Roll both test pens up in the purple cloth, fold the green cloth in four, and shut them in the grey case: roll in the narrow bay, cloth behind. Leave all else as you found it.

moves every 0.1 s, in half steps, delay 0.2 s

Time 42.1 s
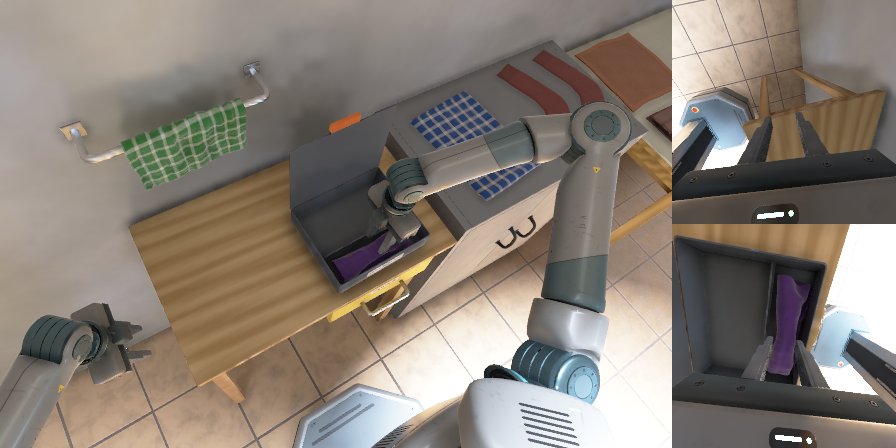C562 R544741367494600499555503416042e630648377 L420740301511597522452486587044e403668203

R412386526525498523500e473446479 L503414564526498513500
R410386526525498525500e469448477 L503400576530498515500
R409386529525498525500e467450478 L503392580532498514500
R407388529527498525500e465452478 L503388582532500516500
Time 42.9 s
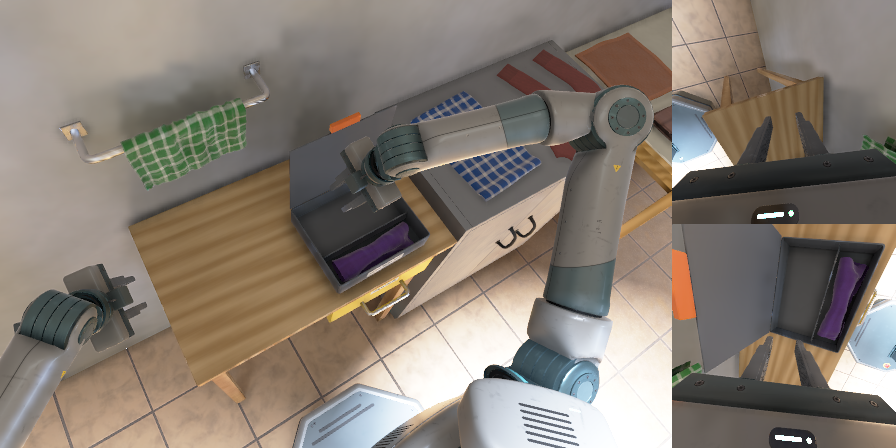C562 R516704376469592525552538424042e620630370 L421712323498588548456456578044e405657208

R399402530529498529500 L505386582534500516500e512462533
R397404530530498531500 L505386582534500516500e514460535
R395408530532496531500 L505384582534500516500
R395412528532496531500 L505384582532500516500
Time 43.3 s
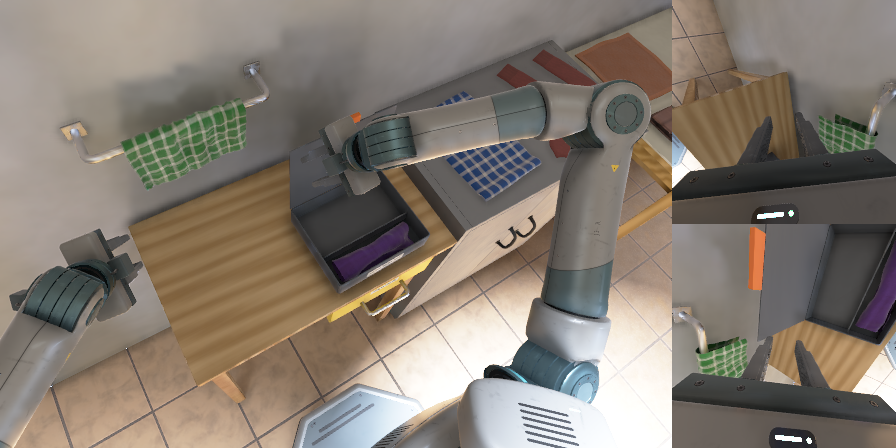C562 R499688381455581538545557432042e612625366 L421694337490577563461439569044e407651213

R397414528531496529500 L505386580532498516500
R410422524527498525500e446488488 L506398570530498515500
R428436520523498522500e455492491 L507416558525500511500
R455456511e471496495 L504444536517500508500
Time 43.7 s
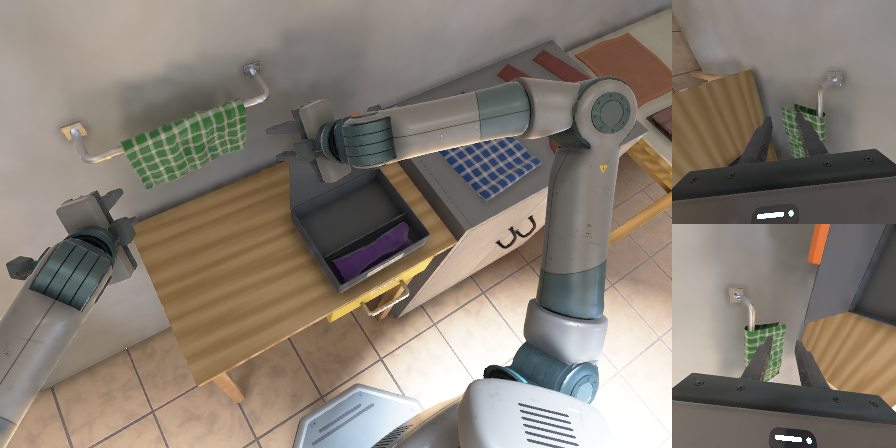C562 R481674386442565549536575444042e603622364 L421676351483563575467424556044e409645220

R478476505507500509500e484502500
R494490501e492504501
Re498504502
L504496500
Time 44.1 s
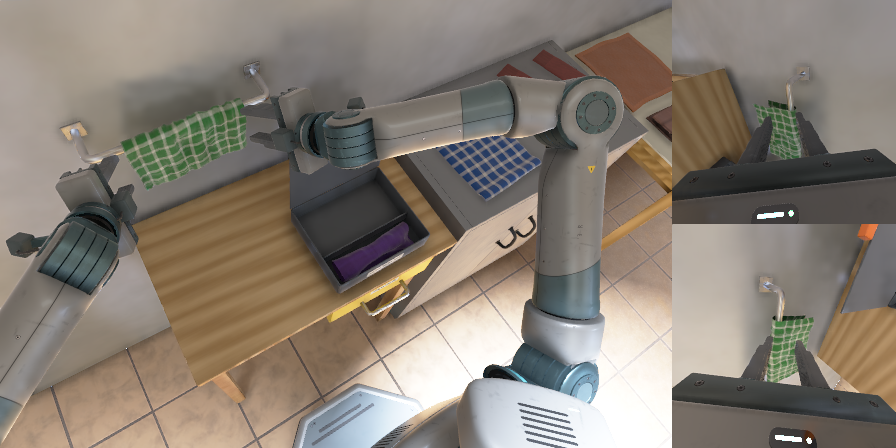C562 R473667388437556554530581450042e599622363 L421667357481556581470418549044e410643222

hold
R500500502502500500490 L504498504500500502488
R493504509504502500500 L508504517500496504500
R484510518508506501500 L512510535503494506500e511484543
R473516531512510501500 L519516558505490511500
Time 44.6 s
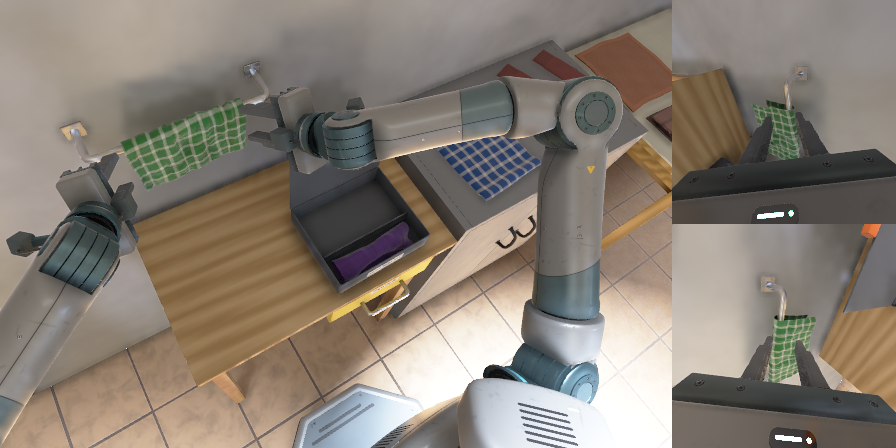C562 R472667388437556554530582451032e599622363 L421667357480555581470418549031e410643223

R464522540516514500500 L520520572506488513500
R459526547516514498500 L517524577506488513500
R459530549512510499500 L506526572505490509500
R466530550508506499500e448526506 L495526559503492508500
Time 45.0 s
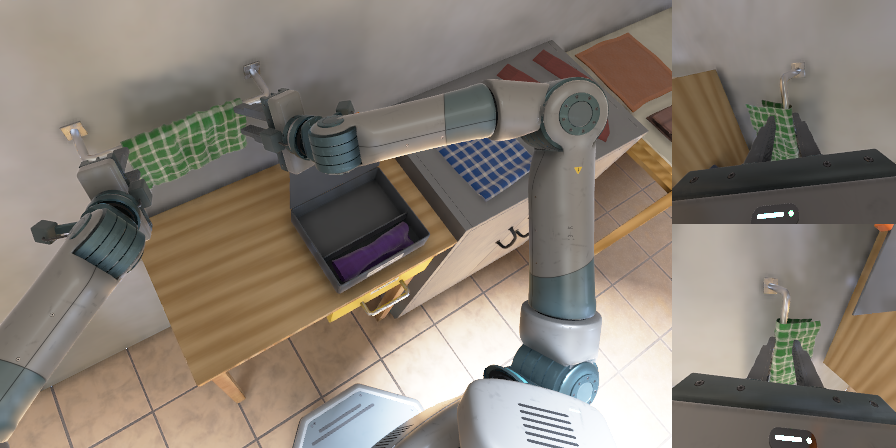C562 R468670393440552561527585455032e590623363 L424670367473552581473415545032e413640234

R471528546 L489524548
R477524541 L486520536
R483522530 L491520525
R495526513 L497522508e497512512
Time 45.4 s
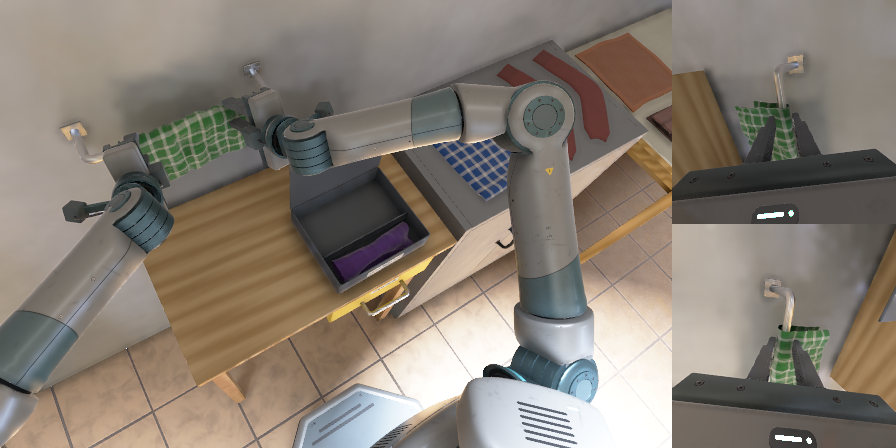C562 R461675401443550566526587457032e583627364 L422674377467550580474414543032e414641243

R502526500 L504524500e497510506
R506518495 L504518500e497508506
L500514502e497510508
R504510498 L499516506e499510512
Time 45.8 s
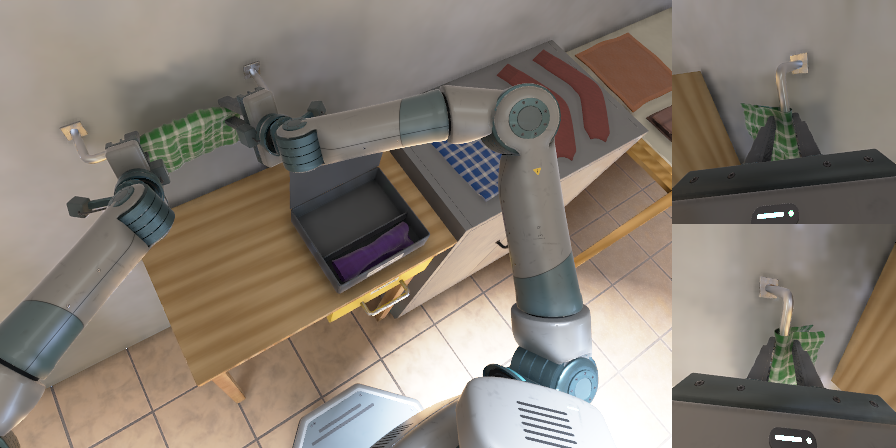C562 R459679404443549566526587458033e582629365 L421678379467549581474413543032e414642244

L497516508e499508512
L499516506498500498500
hold
R504510498
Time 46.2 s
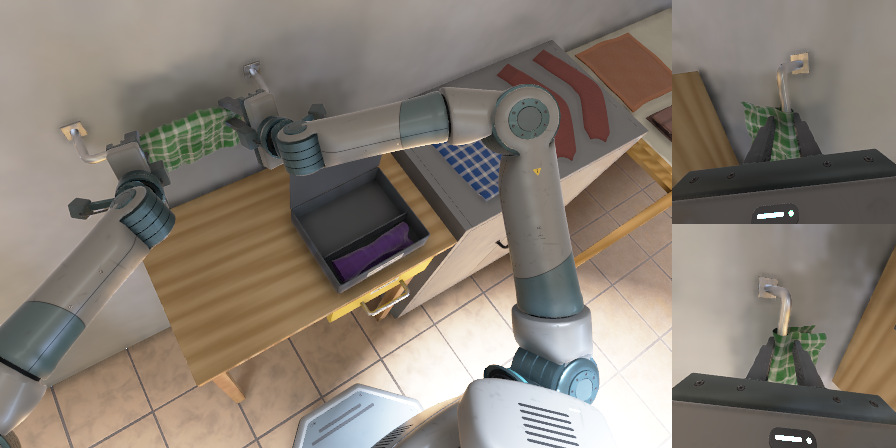C562 R459679404443548566526587458033e582630365 L420679380467548581475413542033e414643245

hold
hold
hold
R502504502498500498497 L502504502496500498497
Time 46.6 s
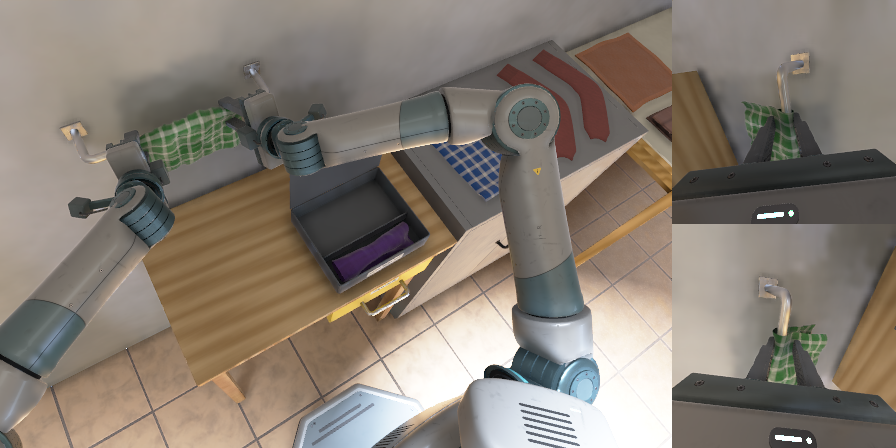C562 R459679404443548566525587459033e582630366 L420679380467548581475413541033e414643246

R500498504 L500498504
R499494506498500498497 L499494506
R498490504 L498490504498500498497
R500490502500500500497 L500490502500500500500
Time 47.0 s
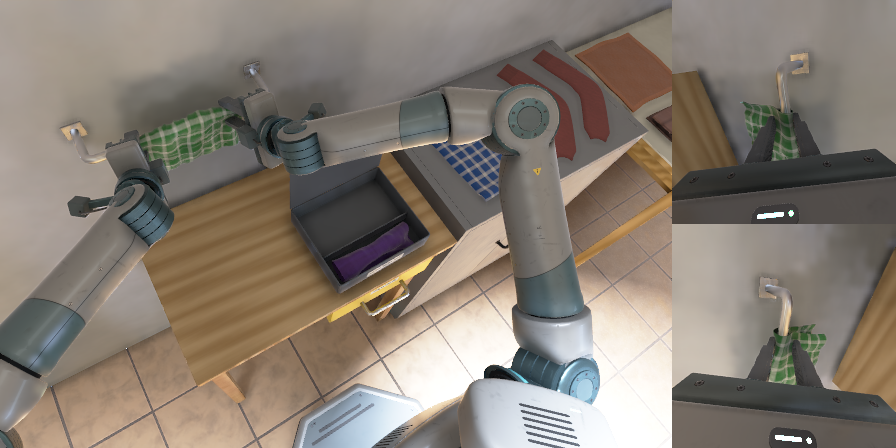C562 R459679405443549566526587458029e581630365 L420679381467549581474413542030e414643246

L502492500500500500497
R504496498500500500497 L504494498
L504496500500500500497
R504498500500500500497
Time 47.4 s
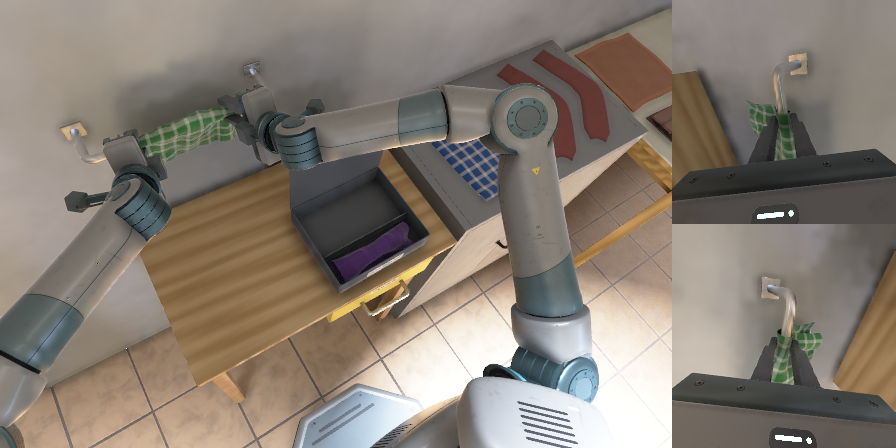C562 R459678405443549566526587458023e581629365 L419678381467550580474413543025e414643246

L502498500500500500497
R504498500500500500497
L504498498500500500497
hold
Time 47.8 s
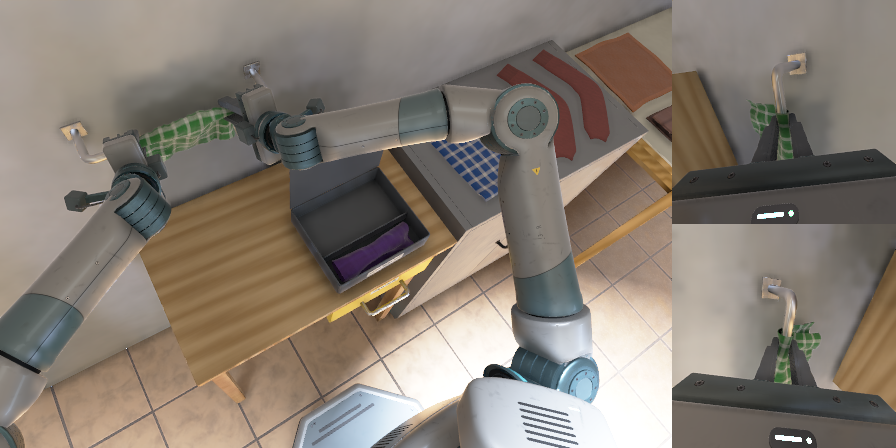C562 R459678405443549566526587458019e581629365 L420678382467550580474413543019e414643246

hold
hold
hold
hold
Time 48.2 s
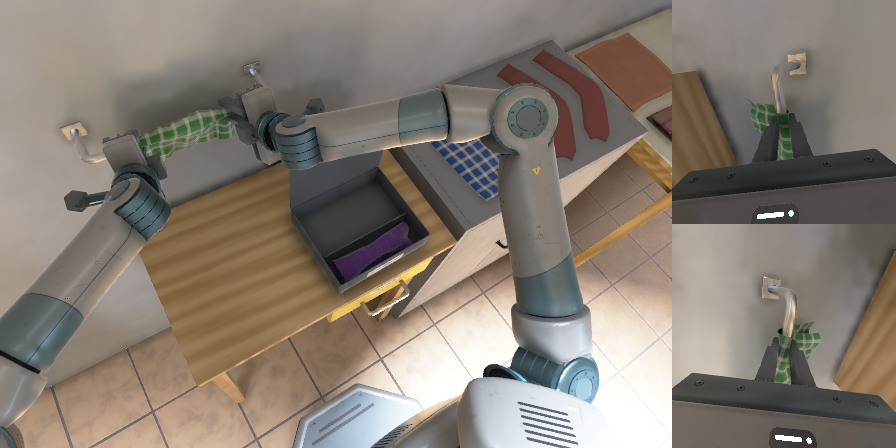C562 R459678405443549566526587458019e581629365 L420678382467550581474413543018e414643246

L502496500500500500509
L502492502
L500488504
L499484506
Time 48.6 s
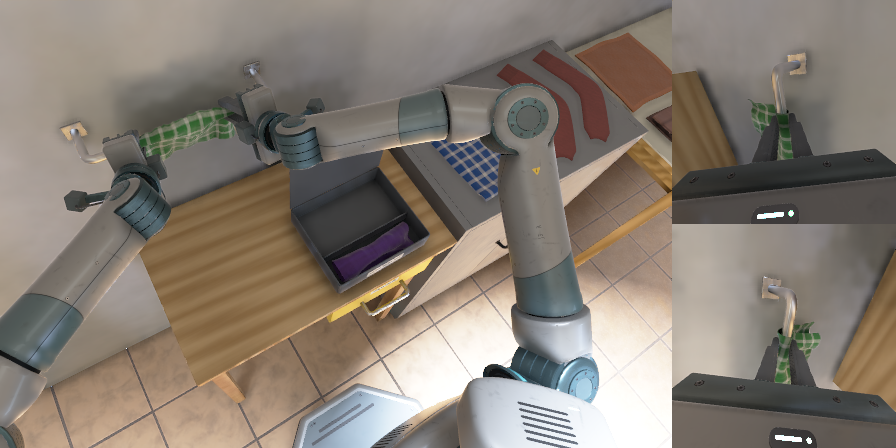C562 R459678405443549566526587458019e581629365 L419678382467550580474414543027e414643246

L499486506
L497492508
L497494510
L495496513
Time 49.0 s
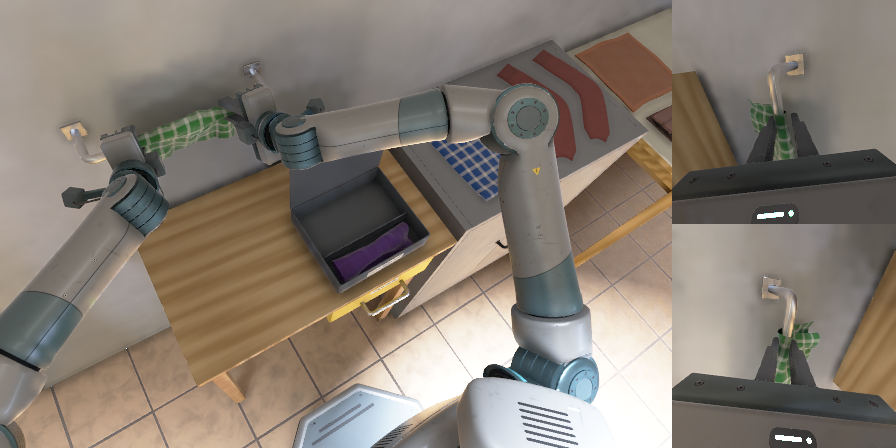C562 R459678405443549566526587458019e581629365 L419677382468550580474414543028e415642247

L495496513
hold
L499492506
hold
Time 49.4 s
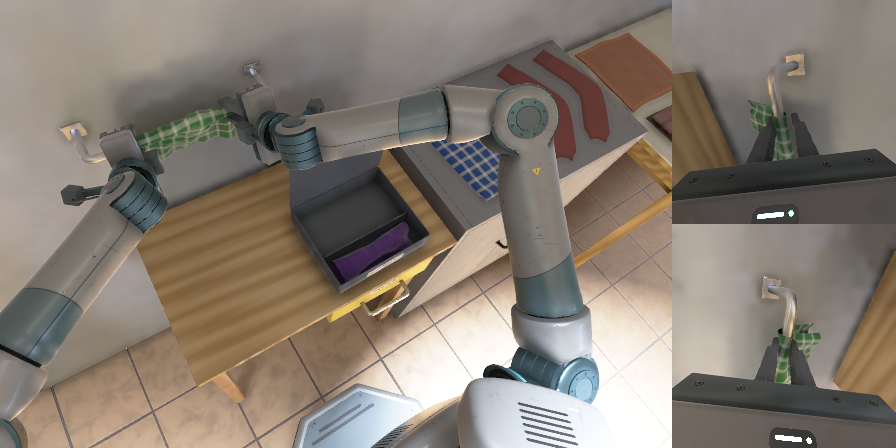C562 R459678405443549566526587458019e581629365 L418678384468551580473414544028e415643248

hold
hold
hold
L502494500502500502497
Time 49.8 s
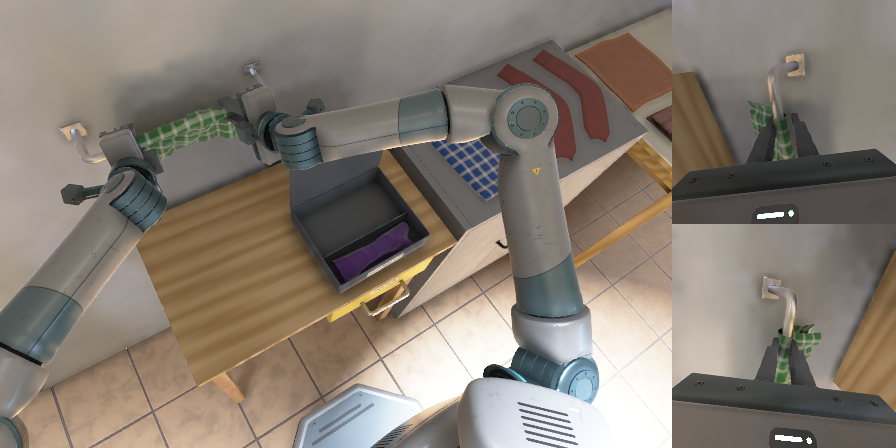C562 R459678405443549566526587458019e581629365 L418678384468550580474414543028e415643248

L504498498
L506500497502500502497
L506502495
L506502495500500500497
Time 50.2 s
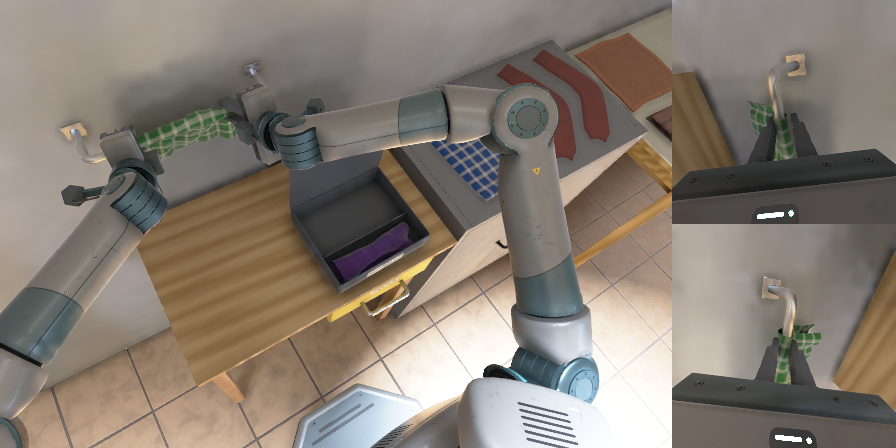C562 R459678405443549566526587458019e581629365 L418678384468550580474414543024e415643248

R504498500
L504498498500500500497
L504498500
L504498500500500500497
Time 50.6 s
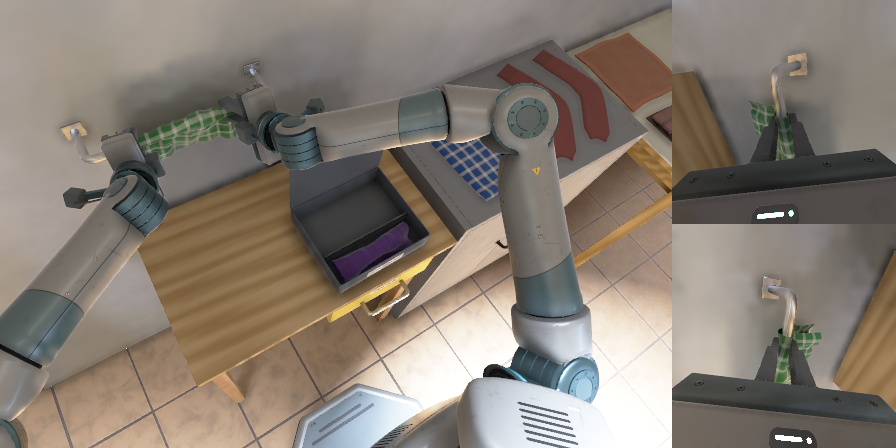C562 R459678405443549566526587458019e581629365 L418679383468550581474414543019e414644248

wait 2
R504496498 L506494495
R506494495500502500500 L509490489
R507492491 L512486482
R511490487 L518482478
R512486482 L519480476
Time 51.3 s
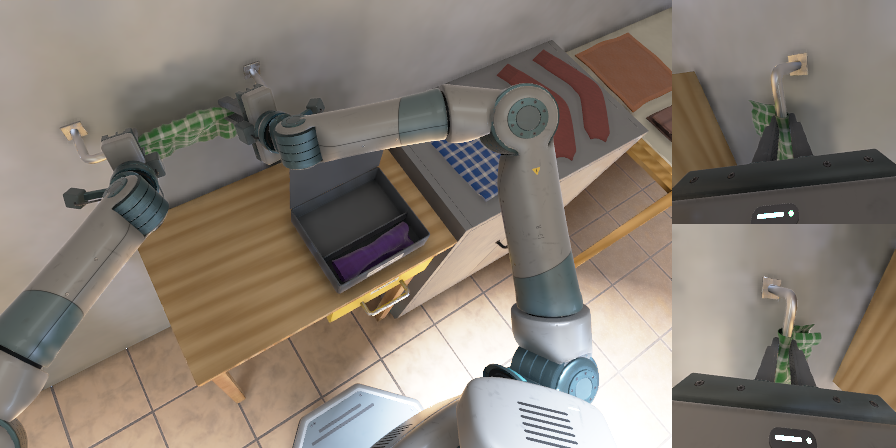C562 R459678405443549566526587457019e581629365 L418679383468550580474414543018e414643247

R514486480 L519480476
R512486482 L516482478
R512488484 L514486482
R511490489 L511488487
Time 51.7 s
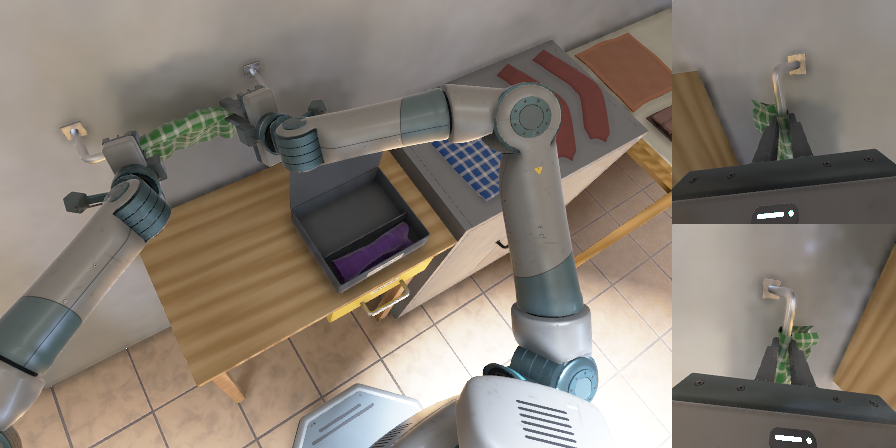C562 R460676403444549566526587457019e582628364 L421676380468550580474414543018e414642244

R509492491
R507492493 L507492491
R507494493
L507494493
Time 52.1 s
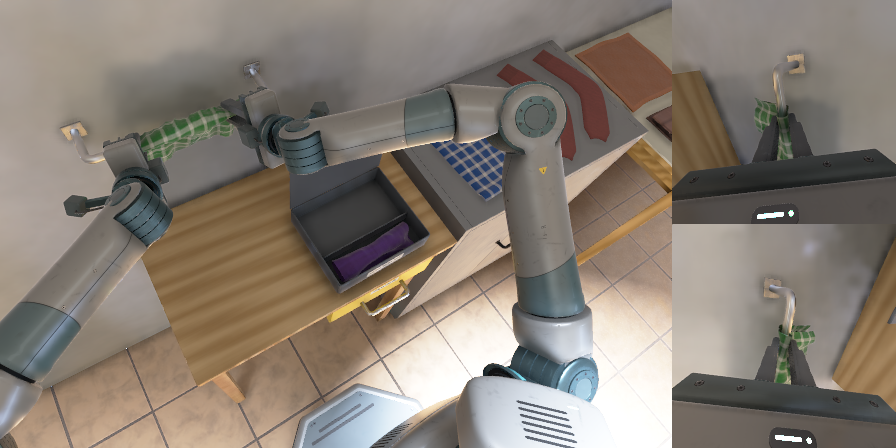C562 R461675402444549566526587457019e583627364 L422675378468550580474414543018e414642243

R506494495 L506494495e504494504
R506496495500500500497 L506496495
R506496497 L504496498500500500497
R504496498500500500497
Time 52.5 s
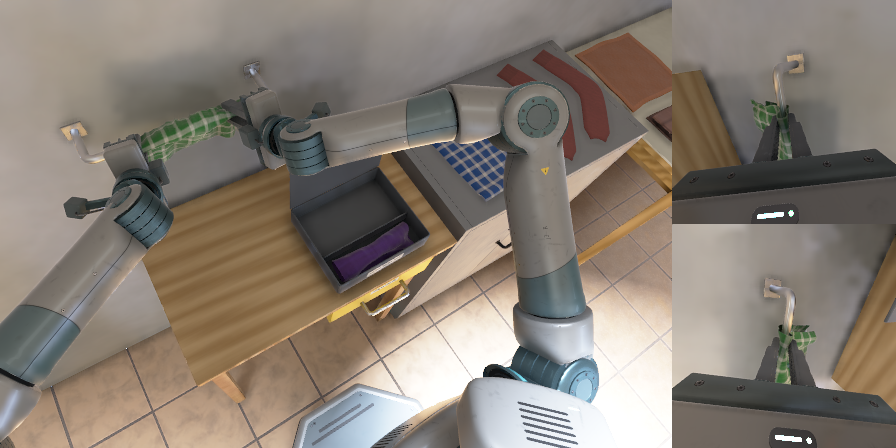C562 R461675401444549566526587457018e583627364 L422674377468550581474414543016e414641243

R504498500 L504496498500500500497
R502498500500500500497
R504498500 L504498500500500502497
R504498500500500500497
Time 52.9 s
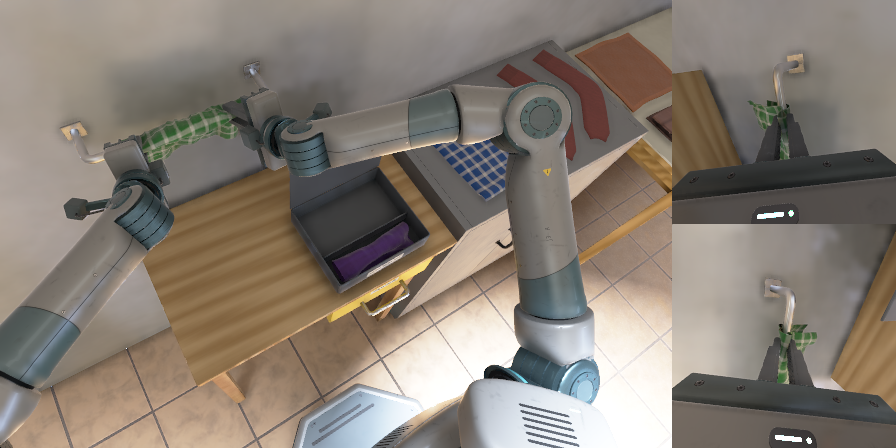C562 R462674400444549566526587457013e584626363 L423674376468550581474414543011e414641242

L504498500500500500497
R502498500500500500497
L504498498
R502498500 L504498496
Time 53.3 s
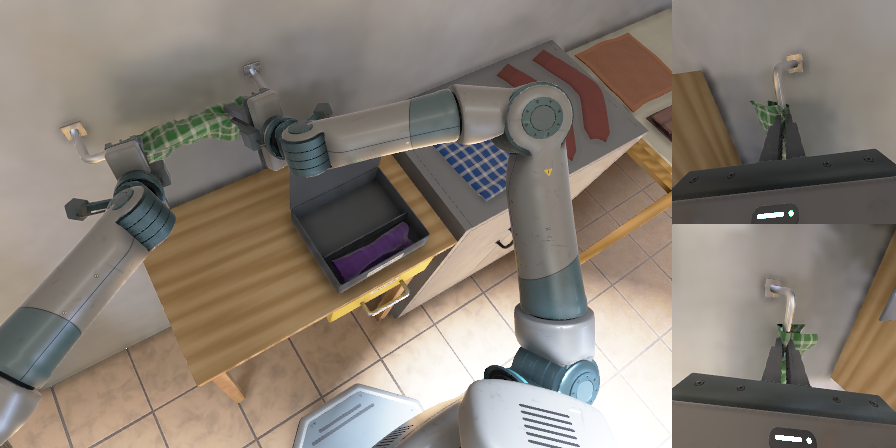C562 R462674399444550566526587457003e584626363 L423674376468550581474413543006e414640242

R506496497 L505496493
R507496493 L505494493500500500507
R507494491 L507492493
L507492493500500502507
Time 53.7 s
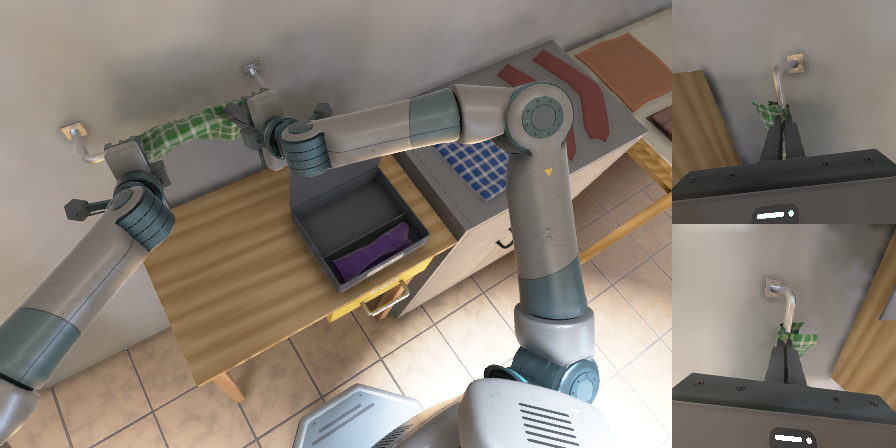C562 R462674400444550566526587457003e584626363 L423674376468550581474414543006e414640242

hold
hold
L504498498500500500500
R504498500 L504498500
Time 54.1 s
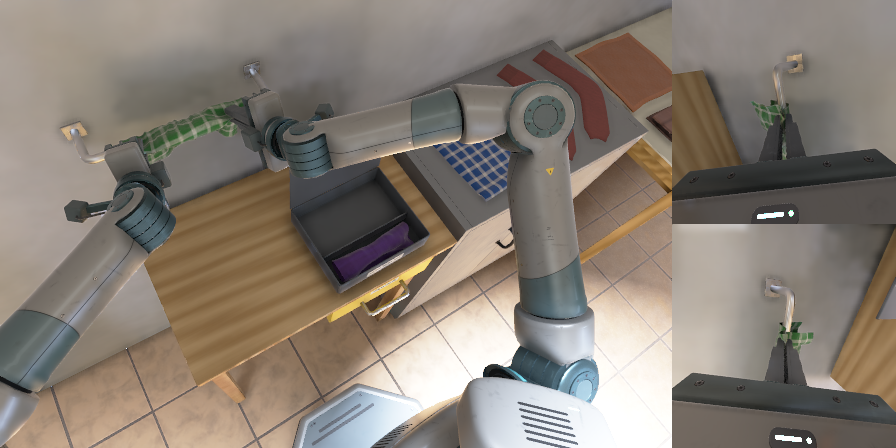C562 R463673399444550566526587457003e584625363 L423673375467550581474413543007e414640241

hold
hold
hold
hold
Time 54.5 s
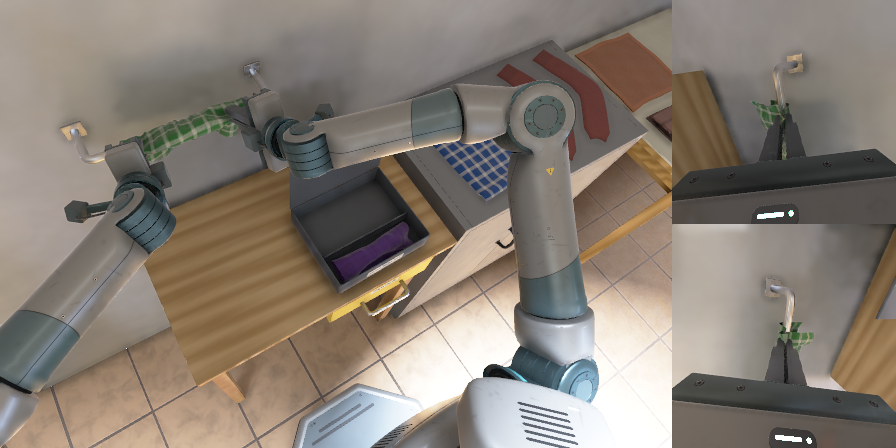C562 R463673399444550566526587457003e584625363 L423673375468550580474413543007e414640241

hold
R504496498
hold
hold
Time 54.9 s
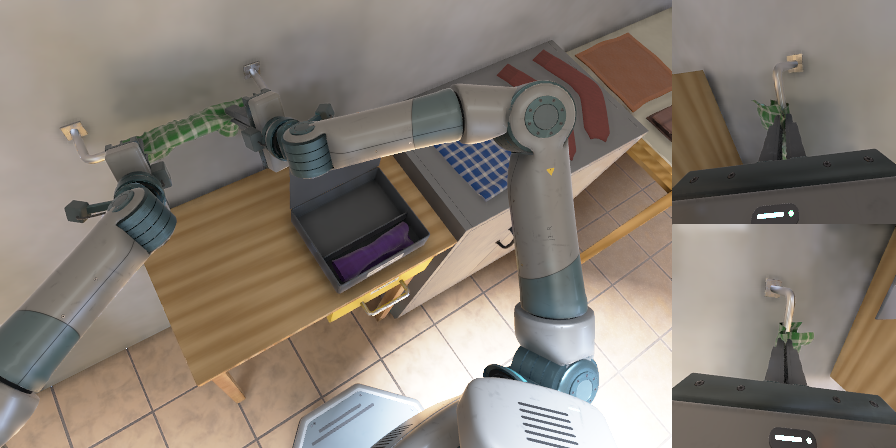C562 R463673399444550566526587457003e584625363 L424673375468550581474413543007e414640241

hold
hold
R512488484500502500497 L512488482500502500505
R522476467 L522476465502502498500
R536460442500506496500e510458469 L538458441500506496500
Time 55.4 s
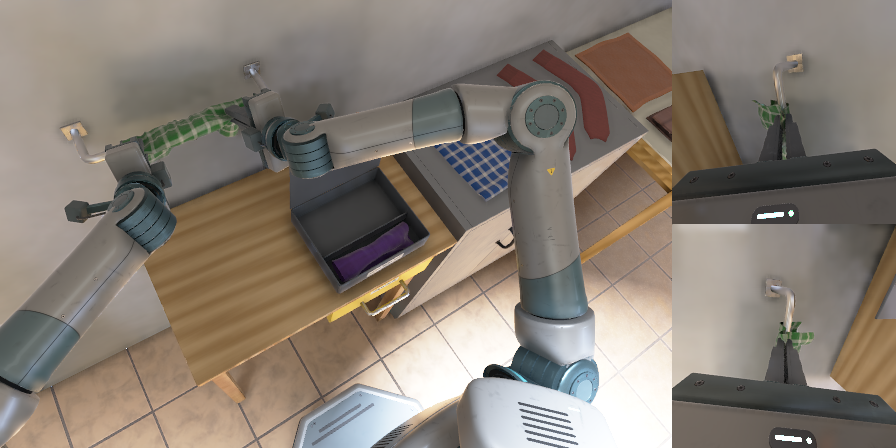C562 R463673398444550566526587457003e585625363 L424673375468550581474413543007e414640241

R548452424497508492505e509446457 L548452424499510492500
R551470418494512487500 L551470418495512489500
R548502424490514483500 L546504426490512483500
R529552454488512483500 L529552456486510483500e487518473
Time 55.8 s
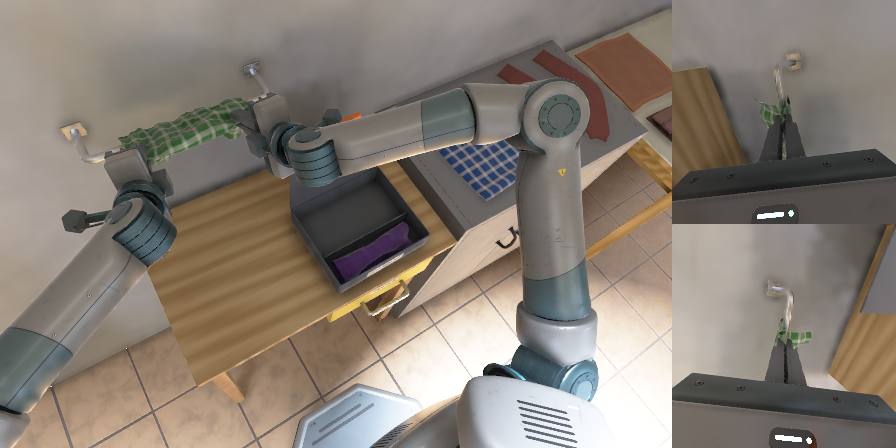C562 R468667389447551568527586456003e587617357 L429667366472550582473414544006e413638231

R511594487484508486500 L511592489484508486500e486528500
R497620510484506488500 L497618510484506488500e484538520
R494628521484504488500 L494626519484504488500e483544530
R492626519486502487500 L492626517484504488500e484548532
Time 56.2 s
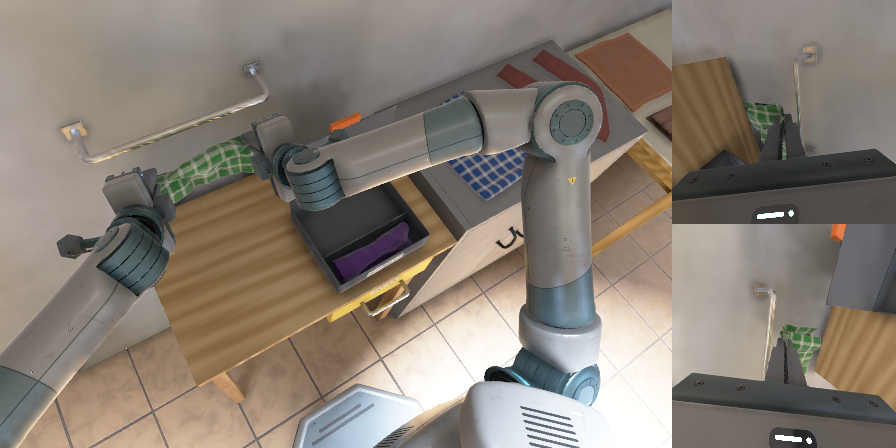C562 R472676382456560567531580449003e582618356 L433676359481558579469420551006e411642229

R494626515487502489500 L494624515487502489500e484548534
R492626515487502491500 L492626515487502489500e486550538
R492626517485502492500 L492628517487502491505e489548542
R492628519485500492500 L490628519487502491500e491550545
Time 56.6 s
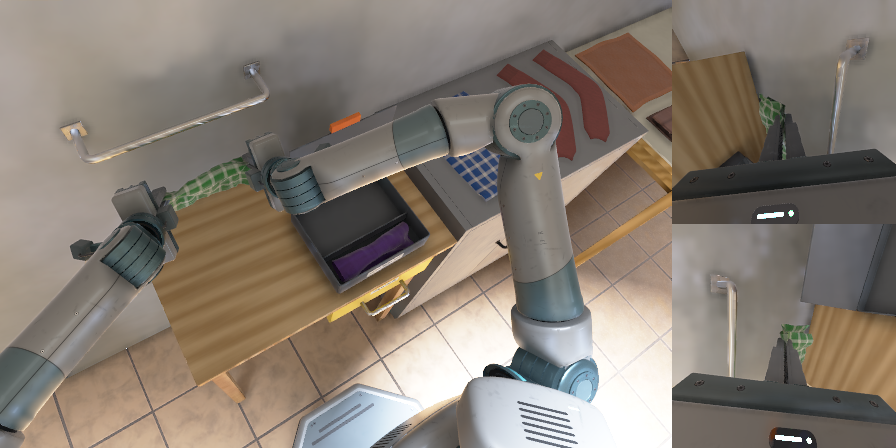C562 R471697385462568562536573442003e575628362 L431697362487566574464427558006e408650234

R492626519487500491500 L492626519487500491505e491550545
R497626510487500491500 L497624510487500493500e493550541
R504620498487500493500 L504620496487500493500e492550531
R517610476489500493500 L517610474489500493500e492546517
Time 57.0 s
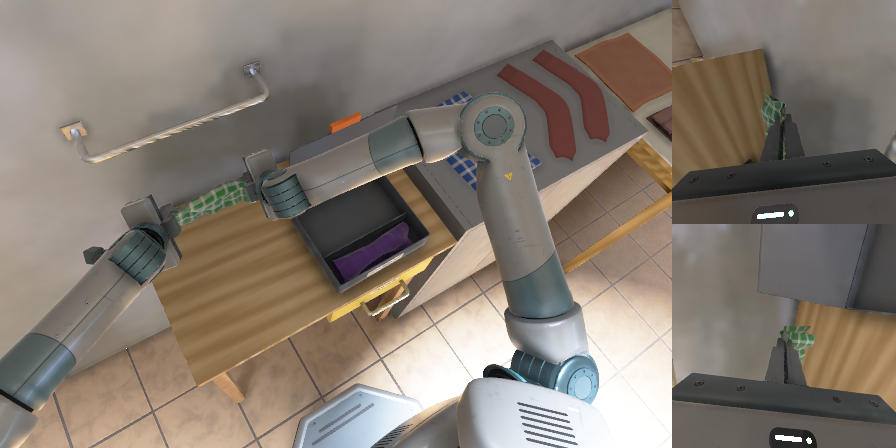C562 R469718389466575557539566436003e569639367 L430719365491572569461434564005e407658240

R529596454489500495500 L529596456491500493505
R538586441491500495500 L538586441491500495500
R541578437491500495500 L541578435491500495500
R541576437491500495500e487534510 L541576435491500495500
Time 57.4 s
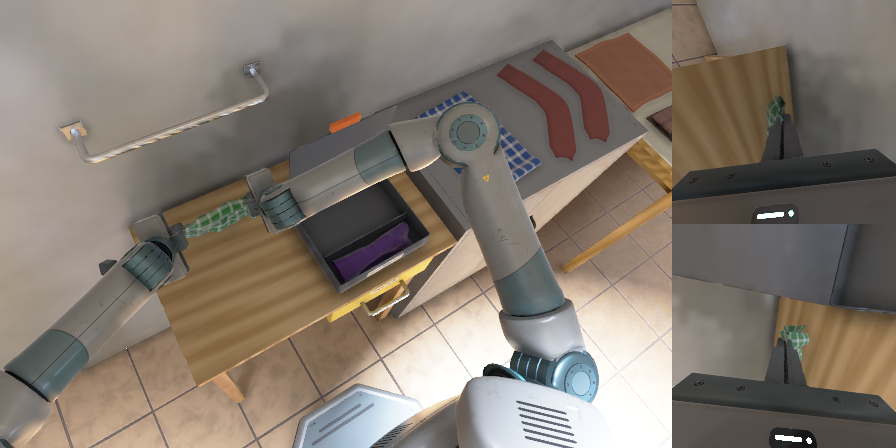C562 R471737385469579552541561432003e567647370 L432737361494576564459439568002e405665241

R541572437491500495500e485530506 L541572437491500495500
R539568437491500495500e485530506 L539568439491500495500
R539564439491500495500e487530506 L539562439492500497500
R538556441491500495500 L538554443492500497500
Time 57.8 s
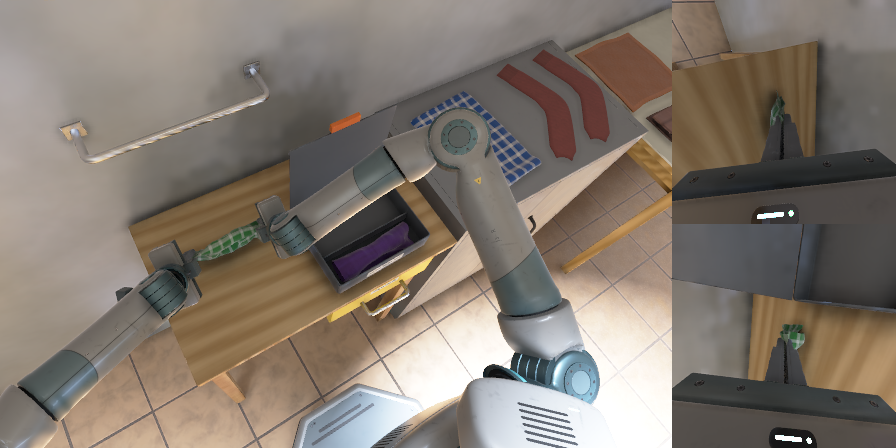C562 R477749375471582548543557429003e565652371 L438750351496579561457444570002e403671238

R536550446493500495500 L536550446491500495500
R533542452493500495500 L533542452493500495500e495520491
R529536456494500497500 L527536457493500495500e497516492
R521524471 L519522470e500510498
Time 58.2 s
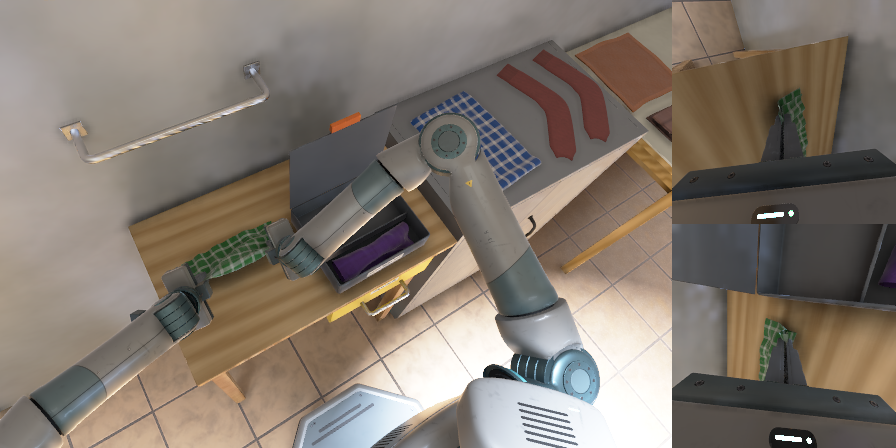C562 R483759365473585545544552427003e563656372 L444759342497582557456448573002e402676236

R512512484
hold
hold
hold
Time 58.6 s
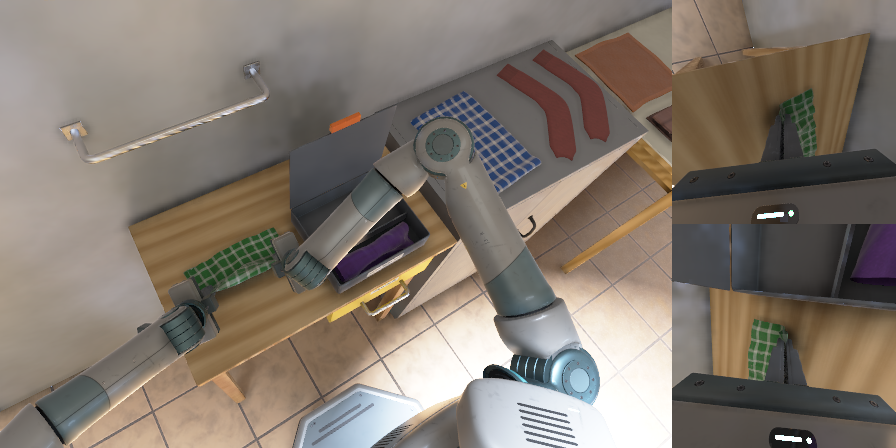C562 R486763361474586543545550426003e562658372 L446763337499583555455450574002e402677235

L502500500
hold
L502500500
L502502500
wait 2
R502498500500500500522 L502502500500500500521
hold
L505506493498500500500
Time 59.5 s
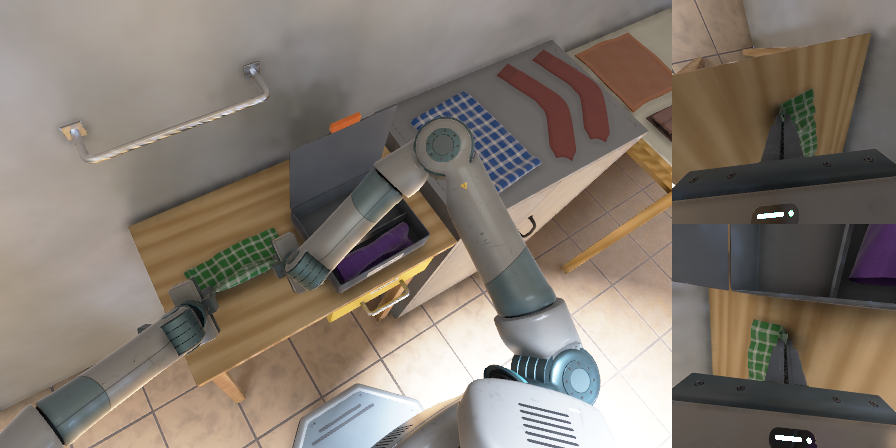C562 R486763361474587543545550426014e562658372 L446762338499583556455449574012e402677235

hold
R505502493 L509508487
R515488486496500498500 L511494477494500497500
R524472477495498494500 L512476460491500495500
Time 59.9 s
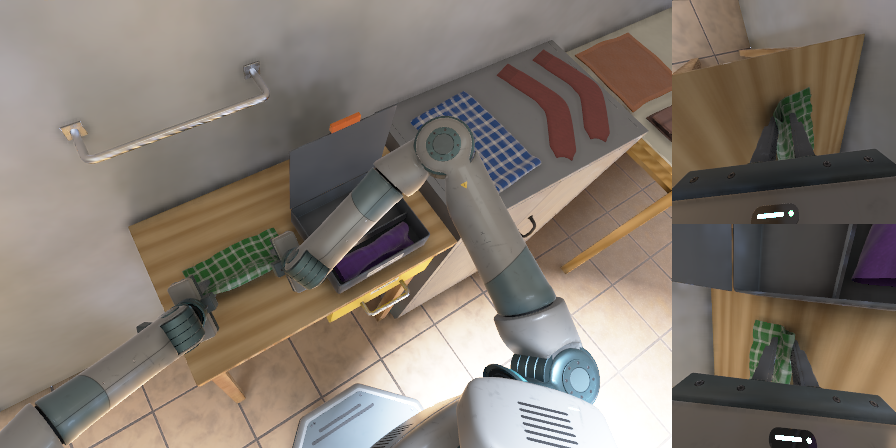C562 R485762361474586543544551426024e562658372 L446762338498582557456448573021e402677234

R521456475493486491500 L495452442485500494500
R512450481492470487500 L470430431483500494500e502444429
R499458490492454483500 L443426422479498492500
R486468498494442479500e526472501 L424428416475498491500
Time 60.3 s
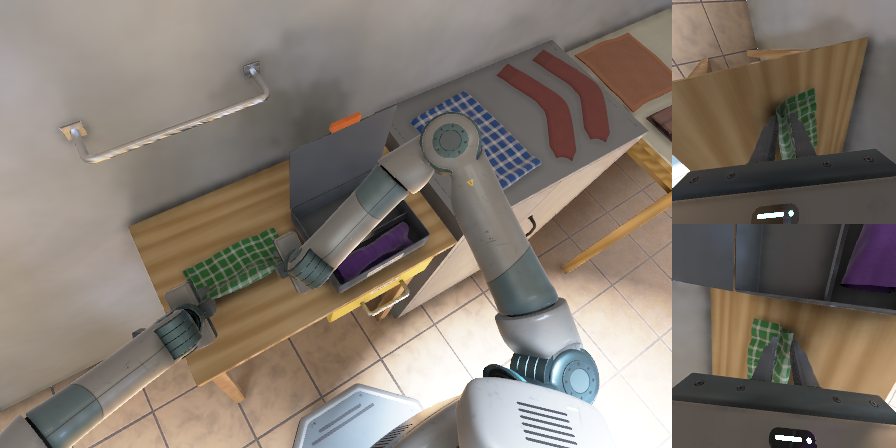C562 R488757358475589539551546428025e566653372 L445756330500586552454454576023e401672227

R478476505493436477500e518480500 L413430413475498491500
R477478507493432477500e512488501 L411428412473498489500
R477478507494432479500 L411428410475498491500
R479476506494430479500 L413430413475500491500
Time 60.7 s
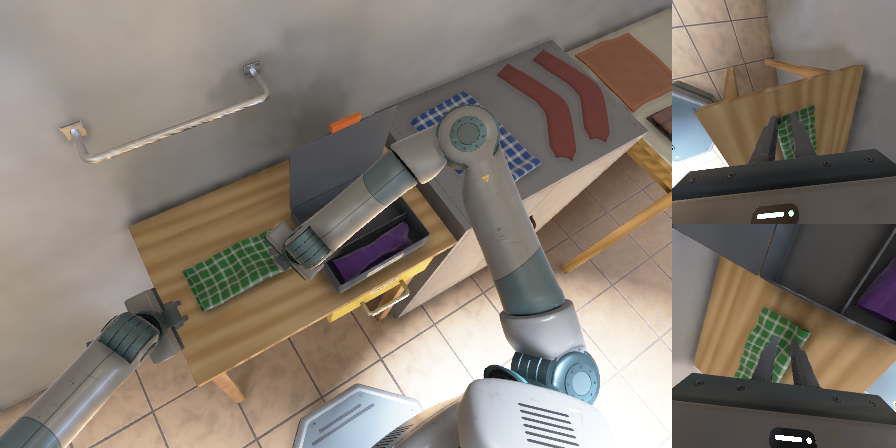C562 R485753358475593527578535449025e570649372 L431745316504592540451467581023e402667210

R479478506494430479500 L427440426477500493500
R474482503493430477500 L443452442481500494500
R466490498495432476500 L466468464
R457498493495432476500
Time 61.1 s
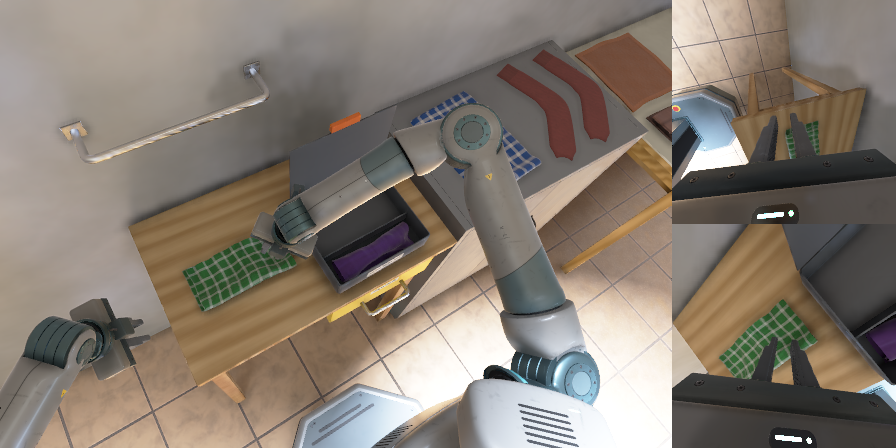C562 R481749359480597514596523482025e570651373 L418735304509596528449480584023e404667200

R448504488495430478500
R446508486494430479500 L500496498
R446510484494434479500
R450510486496440480500 L502498500
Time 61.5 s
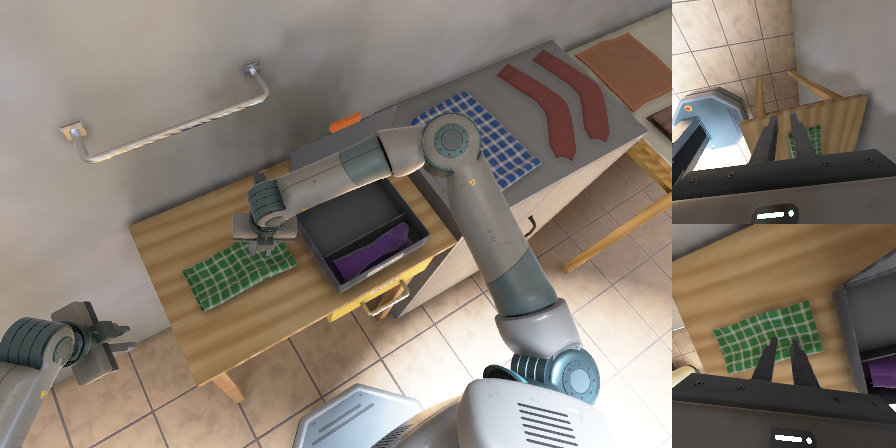C562 R473749358489599505597510520025e560658371 L416733301509596526449482584023e404667199

R460506488496452484500
R473504491499464490500
R485500496499478494500
hold
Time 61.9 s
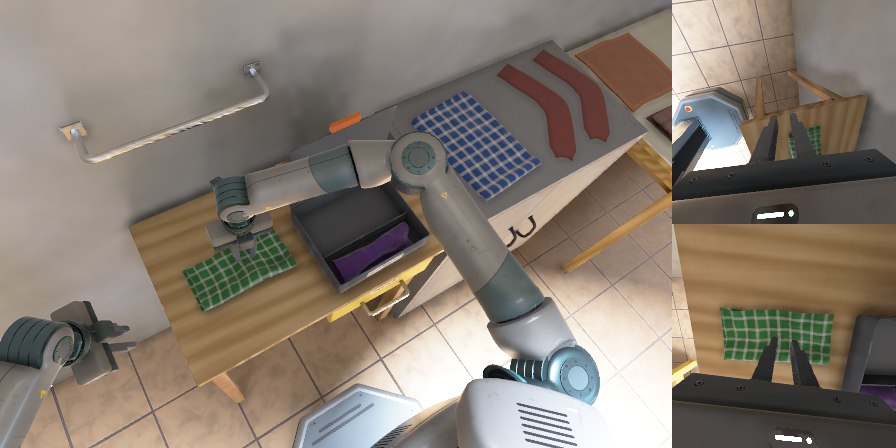C562 R465751356499600500588501548025e549665366 L416733302509596526449482584023e404667199

hold
hold
hold
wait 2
L502496500
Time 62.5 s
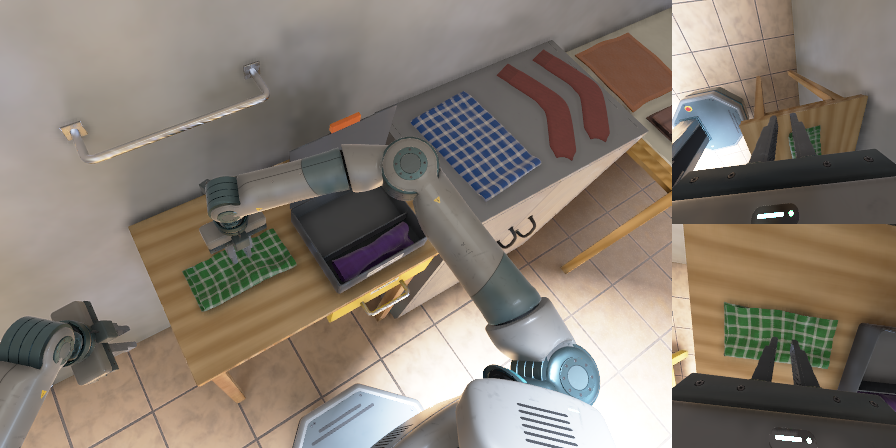C562 R464751356500600500585500552025e547665365 L416733302509596526449482584023e404667199

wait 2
R501518494500500500520
R499538488500498500500e485520494
R498556484
R498560486
R499556490
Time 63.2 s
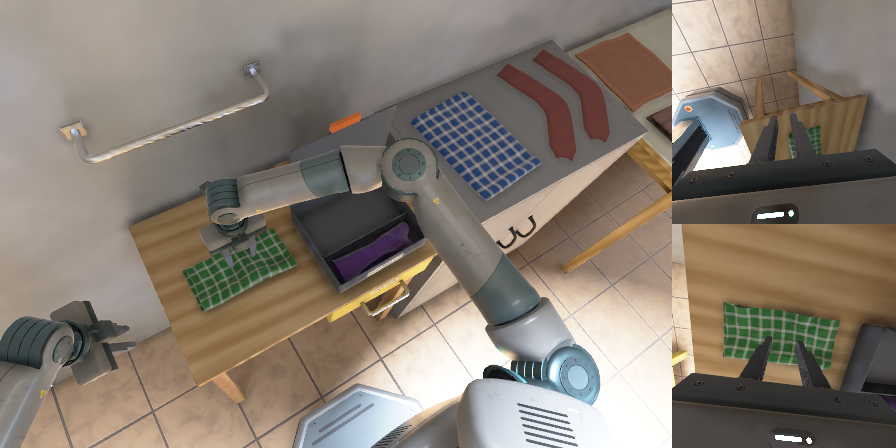C562 R464755355500600500585500552045e546668364 L416733302509596526449482584023e404667199

R501546494
R502528498
hold
hold
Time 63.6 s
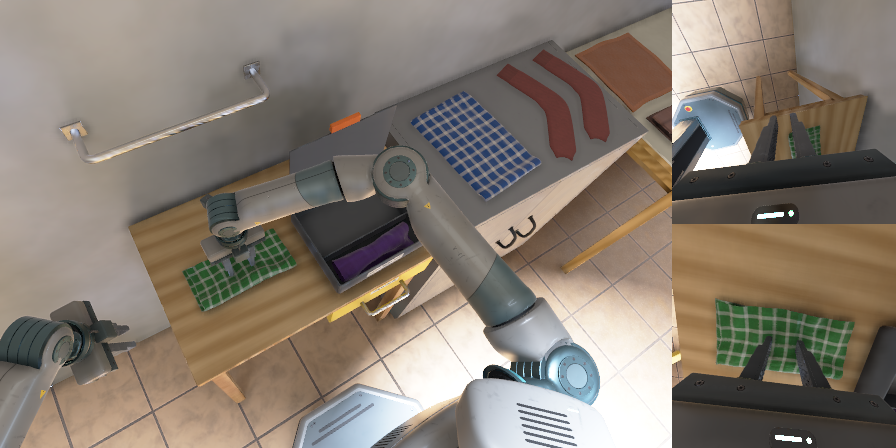C562 R463764353500600500585500553045e544672364 L416733302509596526449482584023e404667199

hold
hold
R504502500498500500494
hold
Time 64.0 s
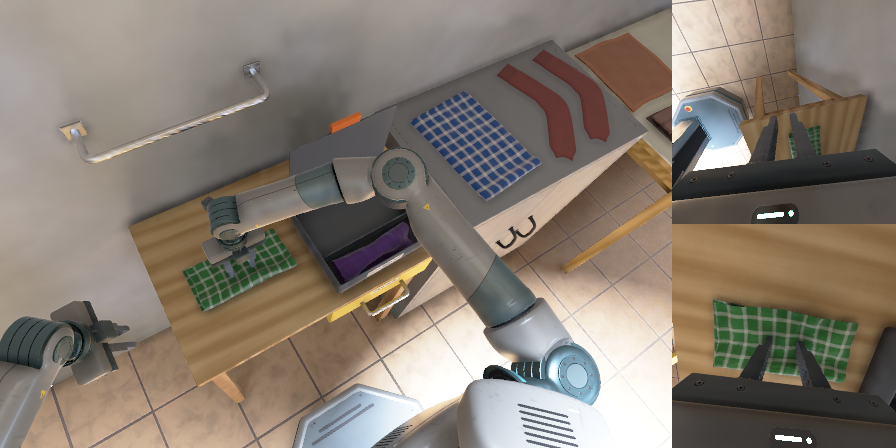C562 R463765353500600500585500553045e545673364 L416733302509596526449482584023e404667199

R504502500500500500494
hold
R504502498500500500494
hold
